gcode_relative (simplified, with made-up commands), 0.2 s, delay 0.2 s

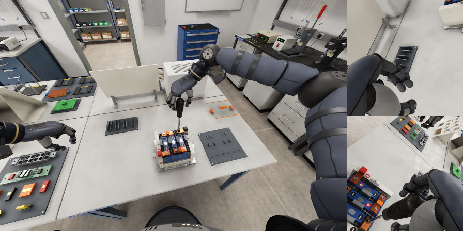R 521 -56 304, 1 0 -100, -23 97 0, 44, tips 15 17 124, 23 76 125, 6 76 125, -10 40 66, -21 39 59. L 392 400 243, -1 0 -100, -82 57 0, 19, tips 15 -30 124, 24 -64 125, 7 -64 125, -10 -40 66, -22 -39 60. Base. Camera 129 -5 675, 67 -4 -74, -5 -100 0

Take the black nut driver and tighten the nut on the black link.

T1 G91 G1 X0.3 Y-0.4 Z0.2 A-0.1 B0.2 C19.6 S43.7
T2 G91 G1 X0.0 Y0.0 Z0.0 A0.0 B0.0 C0.0 S19.2
